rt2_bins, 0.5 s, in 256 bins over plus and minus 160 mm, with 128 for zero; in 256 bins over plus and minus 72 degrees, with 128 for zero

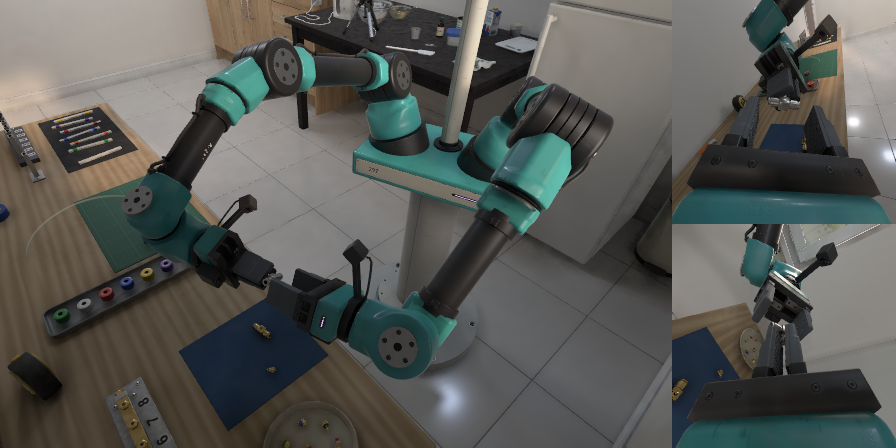R 788 -58 175, -1 100 0, 23 1 97, 8. L 788 -8 173, -1 -100 0, -86 1 -51, 57. Camera 1097 255 651, -65 -38 -66, -50 87 0

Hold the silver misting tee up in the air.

0 128 128 128 128 128 128 255 128 111 129 129 128 128 111
